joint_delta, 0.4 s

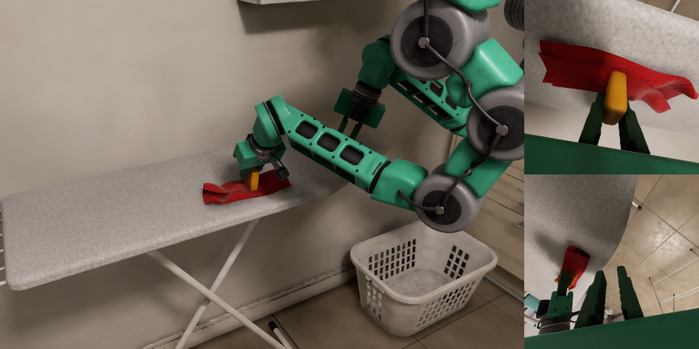R joints -49 -23 37 113 130 135 56, 276 79 994, 22 26 -94, -81 -49 -33, 20. L joints 8 -50 58 97 38 -87 2, 432 245 919, 53 -14 -84, 27 96 0, 21. Torso joints 343. Base. Camera -310 908 1453, 64 -61 -47, -69 -72 0

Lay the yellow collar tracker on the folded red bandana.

L489523536463510414556494 B500500500
